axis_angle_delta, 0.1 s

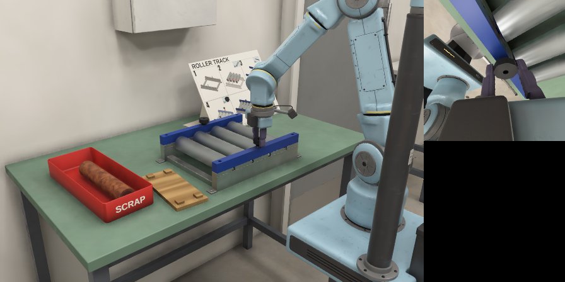R 389 100 112, -1 -1 -100, 94 -33 0, 34. Base. Camera -399 951 589, 71 -59 -38, -64 -77 -1

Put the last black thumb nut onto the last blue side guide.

position: 0.6 0.7 0.0; rotation: 0.00 -0.03 -1.00 26.2; gripper: 0.0
base: 0.0 0.0 0.0
